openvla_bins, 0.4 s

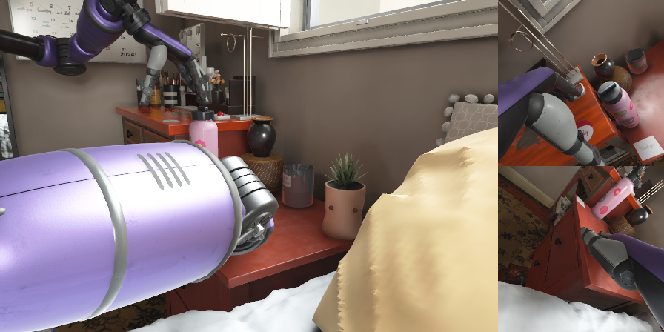R -35 256 689, 11 90 41, -15 -40 91, 52, tips 97 182 130, 47 251 169, 8 268 178, -30 254 170, -69 215 149. L -240 -217 1137, 0 97 23, -86 12 -49, 168, tips 26 19 216, 37 -182 218, 7 -183 219, -22 -184 213, -49 -181 180. Camera 981, 0 -97 -23

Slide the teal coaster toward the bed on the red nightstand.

131 130 119 128 128 128 56 128 128 128 128 128 128 128 128 128 128 128 128 128 128 128 128 128 128 128 128 128 255 128 128 128 128 128 128 128 128 128 128 128 128 128 128 128
